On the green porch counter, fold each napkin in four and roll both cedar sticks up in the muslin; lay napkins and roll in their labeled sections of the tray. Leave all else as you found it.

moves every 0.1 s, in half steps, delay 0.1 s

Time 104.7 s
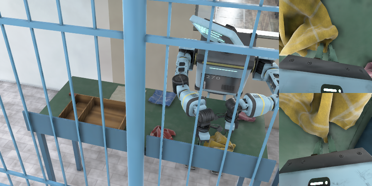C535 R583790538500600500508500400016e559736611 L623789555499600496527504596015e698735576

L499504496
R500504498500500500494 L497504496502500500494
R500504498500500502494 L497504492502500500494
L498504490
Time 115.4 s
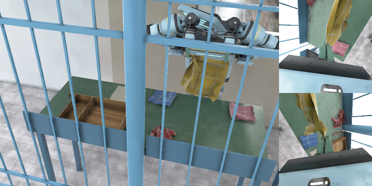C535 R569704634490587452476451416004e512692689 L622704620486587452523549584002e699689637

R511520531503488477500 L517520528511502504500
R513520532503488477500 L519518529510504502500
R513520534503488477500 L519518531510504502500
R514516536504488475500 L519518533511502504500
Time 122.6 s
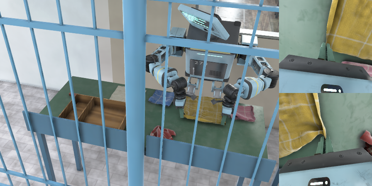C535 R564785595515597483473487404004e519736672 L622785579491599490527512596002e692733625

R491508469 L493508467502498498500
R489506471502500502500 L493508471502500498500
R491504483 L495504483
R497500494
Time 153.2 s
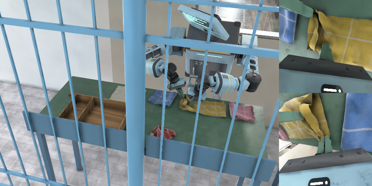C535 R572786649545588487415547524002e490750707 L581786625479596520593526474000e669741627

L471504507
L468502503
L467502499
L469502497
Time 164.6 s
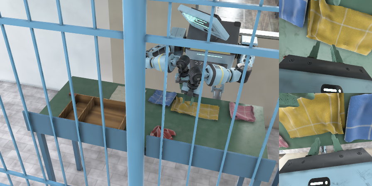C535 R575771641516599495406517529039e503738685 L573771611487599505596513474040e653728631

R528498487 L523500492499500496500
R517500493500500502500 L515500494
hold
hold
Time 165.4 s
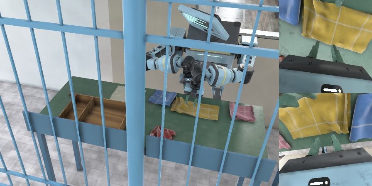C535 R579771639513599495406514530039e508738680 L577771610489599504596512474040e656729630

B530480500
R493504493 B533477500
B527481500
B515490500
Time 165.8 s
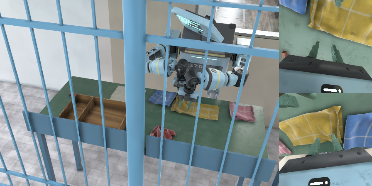C535 R567772629513599496406514530039e498738671 L565772599489599504596511474040e646729621

hold
hold
hold
hold
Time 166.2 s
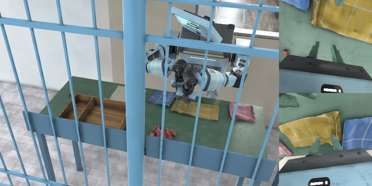C535 R567771628513599495406514530039e494738668 L564771599489599504596512474040e642729618

hold
hold
hold
hold
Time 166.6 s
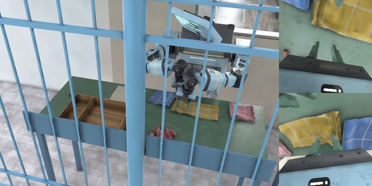C535 R566771627513599495406514530039e495738668 L564771598489599504596512474040e642729618

R520502501500500502503 L522502501500500498500
R543502501501500504505 L547502501500500498504
R557502501501500506500 L561502501500500498500
R559504501501500508500 L563504500501500496500
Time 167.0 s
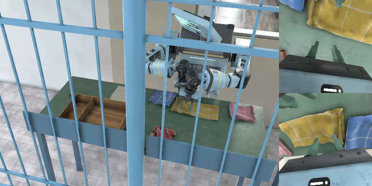C535 R572772628511599496405512530044e498737665 L570772599490599504596510474044e647729617

R561506501501502508500 L563506502501500494500
R566508498499502508505 L567508502501500494504
R574510496499500508500 L573510501501500494500e567500491
R576512496502500510500 L573510501
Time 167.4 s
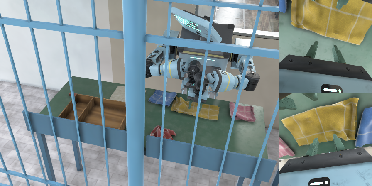C535 R586773628505600496405506531049e510736657 L584773599494600504596507474048e660731614

R576512494502502510500 L571510499499500496500
R574512494501502508504 L567512500499500494504
R572512493501500506500e576490478 L561514499
R567514491501500506500 L557516499
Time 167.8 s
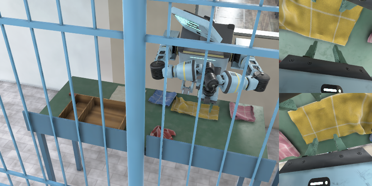C535 R602776627498600497405499532053e528735650 L599776599497600504596503474052e674732613

R561516490501502504500 L551516500
R557516491501502504500 L544514499
R551516492501502504500 L538514498
R543514493 L532514499500500500503
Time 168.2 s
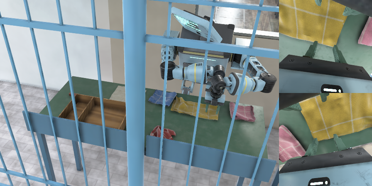C535 R615779625494600498406495533053e543734647 L610779599498600504596503474052e684734614

R526510496 L520510499
R510504498500500500500
hold
hold
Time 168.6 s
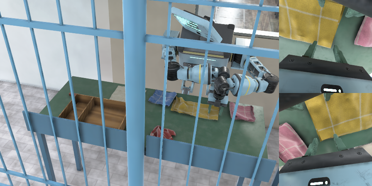C535 R620781624493600499406494533053e550735647 L613781599497600504596503474055e689735615

hold
hold
R502508498 L504508497500500500497e506496501
R506516497 L508518497
R508524499 L510524496
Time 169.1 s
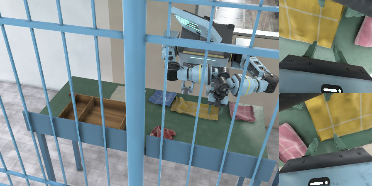C535 R620782624493600498406494533053e550735647 L614782599498600504596503474055e689735615

R506526499 L508526497
R502526500 L504524497
R500522500 L500520500
R500512500 L500512500
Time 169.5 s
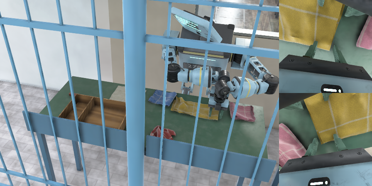C535 R621787624493600498406494533053e551738647 L615787598498600504596503474052e691737615

hold
R500500500
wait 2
R500502500 L500502500
hold
R500504500 L500504502
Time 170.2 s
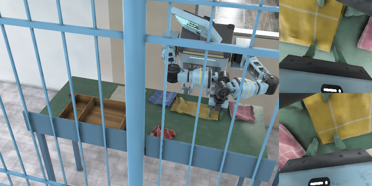C535 R621789624493600499406494533053e551739647 L615788598498600504596503474052e691738615

R500504500 L500504502
R500504500 L500506500
R500504500
R500504500 L500504500
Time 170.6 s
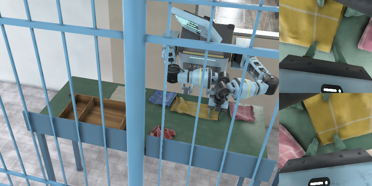C535 R621789624493600498406494533053e551740647 L615789598498600504596503474052e691739615

R498504500500500500496 L498504500500500500495
L498506500
R496504501500500502492 L496506503502500500491
R494504501 L492504503
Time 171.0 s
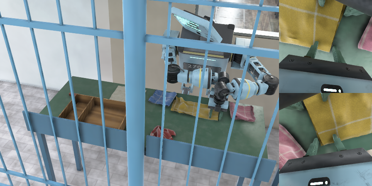C535 R622789624494600498406495533045e551740647 L615789598498600504597503474044e691739615

R490504502500500502494 L490504504502500502495
R490504502 L492504503
R492504501502500502497 L492502503500502502494
R492504501 L492504503
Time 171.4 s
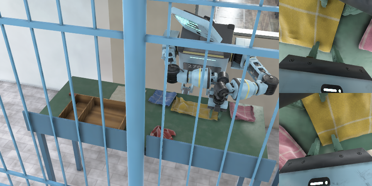C535 R621790624494600498406495533037e550740647 L614789598498600504597503474034e690739615

R490504502500500502494 L492504503500500502497
R490504502 L492502503
R490502502500500502496 L492504503502500500495
R492504501 L492504503
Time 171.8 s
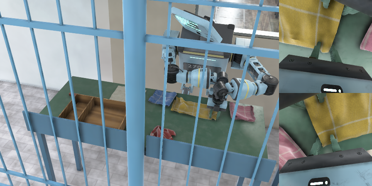C535 R620790624494600498406495533028e549740647 L613789599498600504596503474027e689739615

R494504501500500500496 L494504501500500500497
R494504501 L496502501
R492504501500500502496 L496504501500500500496
R494502501 L496504501
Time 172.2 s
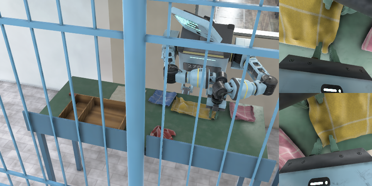C535 R619790625494600498406495533021e548740647 L612789599498600504596503474020e688739615

R494502501500500500496 L496504501500500500497
R494504501
R496504501500500500496 L496504501502500500496
R496504501 L496504501
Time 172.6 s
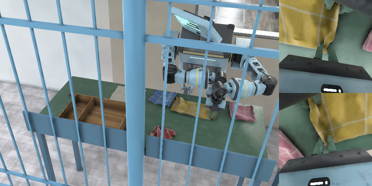C535 R617790625494600498406495533013e547740647 L611789599497600504596503474013e687739615

R494504501500500500494 L496504501500500500494
R492502501500500500493 L494504501500500500494
R490504502 L492504503500500500495
L494504503500500500495
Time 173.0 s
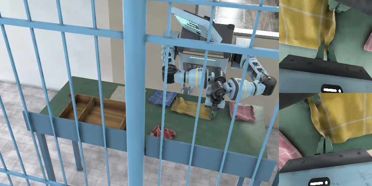C535 R616790625494600498406495533004e546740647 L610789600497600504596504474010e687739614

R496502501 L496504501500500500495
hold
R500504500
R500504500
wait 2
R494492501 L496492501502500498500
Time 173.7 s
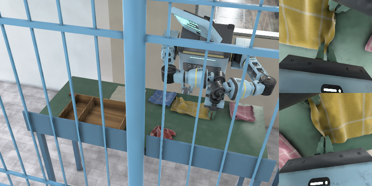C535 R616790625494600498406495533003e545741647 L609789600497600504596504474010e686739614

R490480504500500498500 L490482504
R486474504499500496495 L486474504500500498500
R485472506499500496500 L485472504498500498500
R485472506499500494500 L483470505498500498500
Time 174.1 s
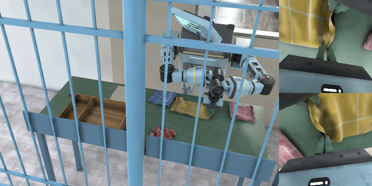C535 R613786626495600498406496533003e542739647 L607785601499600504596502474009e684738614

R483472505 L483472505500500498500
R481472505499500496500 L481472505500500498500
R479472507497500496500 L479472507500500498500
R475474510497500494500 L477472510499500496500
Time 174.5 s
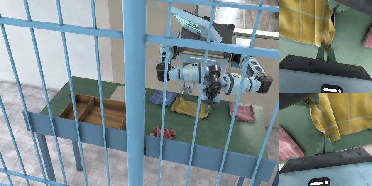C535 R609779627499600497406500533003e537737648 L603779602500600503596501474009e679735613

R473474508499500494500 L473474508
R471474509499500494500e465486508 L469474509500500498500
R469474509499500496500e459472510 L467476511500500498500
R465476512499500494500e452466516 L466476513497500496500
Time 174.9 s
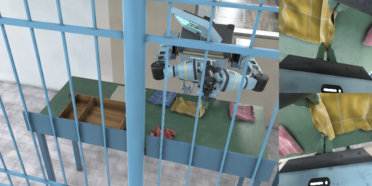C535 R604774629503600495406504533003e529735649 L597774604502600503596499474009e672731613

R462478514499500494500e448474518 L462478514
R458482515499500494500 L459484512500500498500
R458486515499500494500 L457488513499500496500
R457490513497500494500 L456488515
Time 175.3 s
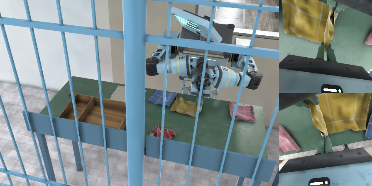C535 R595769632507600494406509533003e519730653 L589769606504600502596496474009e663728613

R456496515497500494500 L456494517497500496500
R454500515499500494500 L456500515e455486511
R454504515499500494500 L455504513500500498500e451490512
R458508515499500492500 L457508513500500498500
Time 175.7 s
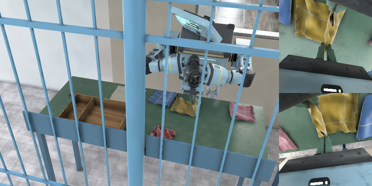C535 R585768635512599493407513533003e508732658 L579768610507600501596494474009e652726615

R460512514499500494500 L460512514499500496500
R461514512497500494500 L462512514
R463520512497500494500 L466520513498500498500
R467522511499500494500e463514536 L467524511498500498500
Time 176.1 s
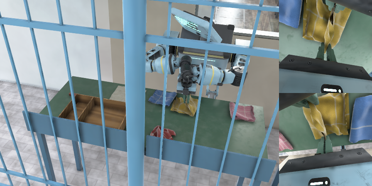C535 R576771638516598491407519533003e497736665 L571771613509600501596491474009e643726618

R469524511499500496500 L469524511500500498500
R471526509 L471524511500500498500
R475528510500500498500 L475528510
R477526508 L477526508
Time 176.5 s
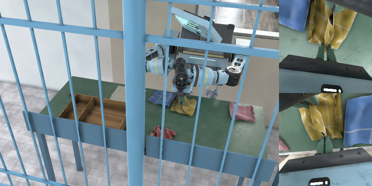C535 R570777640519598490408521533003e490740673 L564776615511599500596490474009e635728621

R479526507 L481526505
R481526505e487522520 L483526507
R483526505e489524520 L485526506
R487526506 L485526504
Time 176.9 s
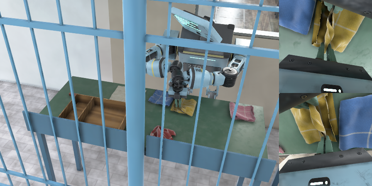C535 R566782641520598490408522533003e486744678 L560782616511599500596490474009e631731623

R488526504 L486524504
R492518503 L492516503
hold
hold
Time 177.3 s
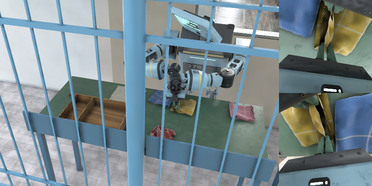C535 R563787642520598490408522533003e484747681 L558786617511599500596490474009e628733625

hold
R498496500500500502513 L496498501500500500510
R494492501501500504521 L492494503500500500518
R494488501503500508500 L492490503
R496484501506500513507 L494488501
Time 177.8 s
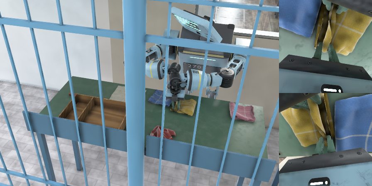C535 R563786642518598491408520533020e484746681 L557785617511599500596490474027e627733625

R498484500506500513500 L496486501502500502500
R498482500504500512500 L498486500503500506504
R500484500503500508500 L500484500503500506500
R502484500503500508504 L502484500503500506500
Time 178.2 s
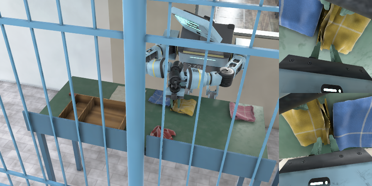C535 R562782643509599494406511533027e487743676 L556783617509600501596492474031e627732626

R504486499501500508500 L502486500503500506500
R504488499501500506500 L502488498
L500494498500500502500
R500498500 L500498500
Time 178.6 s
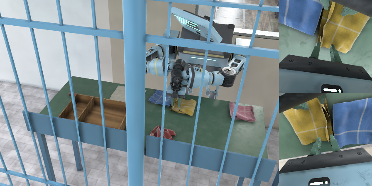C535 R563779642504600495406506533031e490740673 L556779617505600503596496474031e629731624

hold
hold
R510500496501500504494 L508500497503500504494
R517502493501500506487 L517502495503500508487
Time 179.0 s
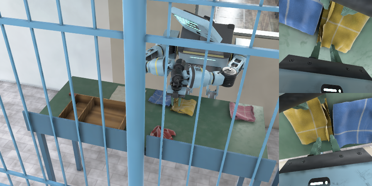C535 R563779642504600496406505533030e490740673 L556779617505600503596496474031e630731624

R521504491503498506500 L521504495503500508500
R519504493503498508493 L519504495501500508479
R515504496501498508500e521486478 L514504496501500508500
R514506496501498506497e518480483 L514506496503500508476e530504487
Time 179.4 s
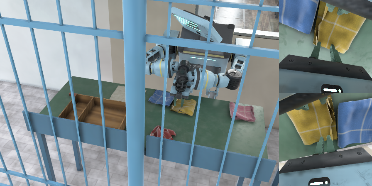C535 R567780641498600497405499532011e495740668 L560780616498600504596503474031e637733621

R510510496503498506500e518482485 L510510498503500508500
R506516497503498508495e514486488 L506514497501500508488
R504522499501498508500e511496490 L504522499503500508500
R500524500501498508500 L500524500503500508500
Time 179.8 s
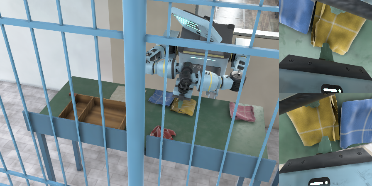C535 R569782640493600499405494531000e499736664 L562782615493600506596509474000e642735618

R494520503 L494518503
R486510504 L485510504500500502500
R477506506 L475506508
R471504509 L469504509
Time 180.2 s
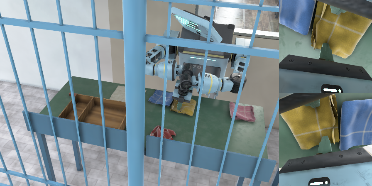C535 R567786641490600499405491530000e499737664 L560786616490599507596512474000e643738618

R471500509 L467500509
R475498508 L469498509
R479496507 L471496509500500502500
R481492505 L475496508
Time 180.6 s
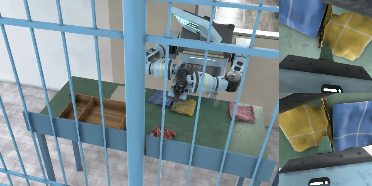C535 R561786642491600499405491530000e494737668 L553786618490599507596512474000e636738621

R485484504 L477490506501500506500
R486480504 L480482503501500508500
R486478504 L488480500501500506500
R486480504 L494480499501500504500
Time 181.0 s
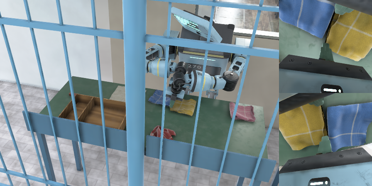C535 R558782643491600499405491530000e491736671 L549783619486599508595516474000e633737622

R488482502 L500482498
R488482502 L501482496498500500500
R488484504e491478509 L503482495
R488484504e491472509 L505482495e506484497
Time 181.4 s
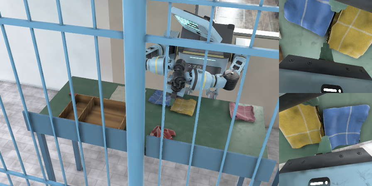C535 R555778644491600499405491530000e489734673 L549779618485599507595517474000e633736622

R488484502e490474512 L509484494
R490488502e493480509 L511486492498500502500
R494494503e499486504 L507492495
L502496500500500500500
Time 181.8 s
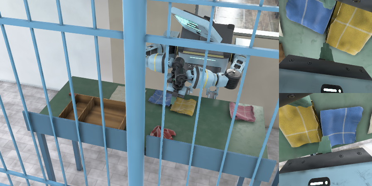C535 R553776645490600499405491530000e487728675 L550776617484598507595518474000e635733621

hold
hold
B501500500
B508497500
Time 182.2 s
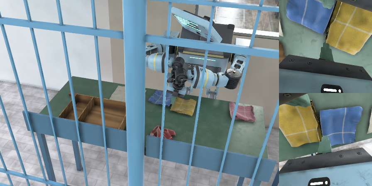C535 R553775645491600499405491530000e487728676 L550776617484598507595517474000e635733621

R500500498 B522492500
B537486501
B547482501
B549481501
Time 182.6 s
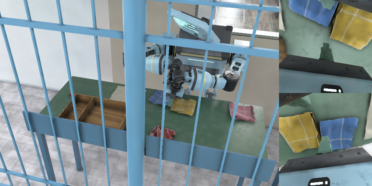C535 R546775635490600499405491530000e482728668 L544775608484598507595517474000e630733614

B545483501
L503498504 B535487501
B520493500
hold
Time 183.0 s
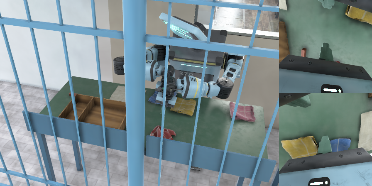C535 R535776619491600500405491530000e470728651 L532776592484598507595517474000e618733597

hold
R503496506
hold
hold
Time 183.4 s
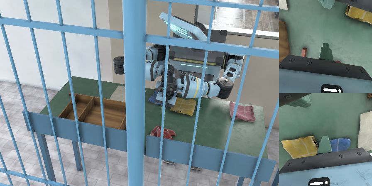C535 R535775620490600499405491530000e469728650 L533776593484598507595517474000e617733596

hold
hold
R499496494498498500510 L511492492500490498510
R496492488498494498507 L522488482497480496507
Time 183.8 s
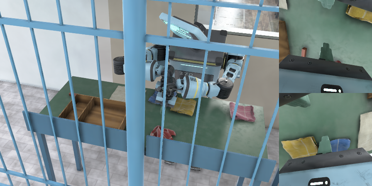C535 R535775619490600499405491530000e469728650 L533776592484598507595517475000e617733596

R498490484498492498500 L529484477497478496500
R498490484496492499504 L529484477497476496500
R497490482496492499500 L529482475497474496504
R497490482496492499504 L530482475497474496506
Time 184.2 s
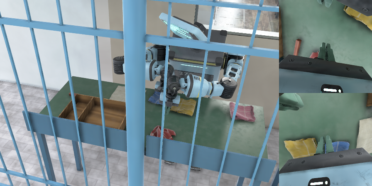C535 R534773616492600496403493524006e469727650 L539772587486599502599514492005e622731594

R499490480496492499500 L532482473497474496500
R499490478496490499503 L534484470497472496503
R499490478496490499500 L534484470497468494500
R496490476496490499504 L535486468495466495503e523480494
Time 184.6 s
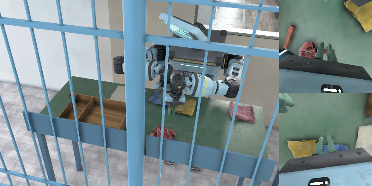C535 R534771612493600493402495518013e469727650 L546769581489599497599512512013e627728592

R498492474494490499500 L535486466495466495500
R498494472494490499503 L537488464497466494504
R499496470496488499500 L539494462497464494500
R499496470496488499503 L538496460495464495503
